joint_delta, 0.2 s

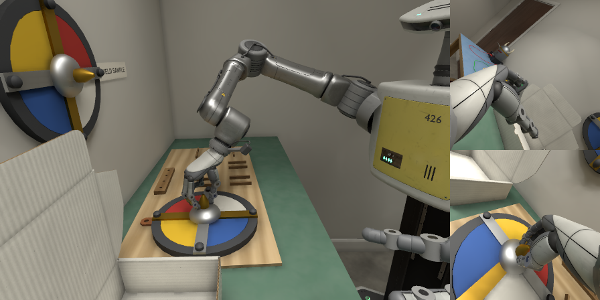R joints 106 60 -110 103 -109 46 -108, 641 -170 75, -1 0 -100, 100 8 -1, 23, tips 15 30 134, 25 70 135, 7 68 135, -11 44 65. L joints 5 29 26 144 -152 59 -81, 537 297 250, 81 -59 2, -58 -81 -9, 104, tips 9 10 133, 25 -112 135, 6 -113 135, -11 -113 131. Torso joints 651. Base. Camera 747 447 452, -26 -90 -34, -96 29 -4

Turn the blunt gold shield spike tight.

R512419515476498716806484t500507498i500497499m500498499r500501499 L500500500499500499500500 B500500500
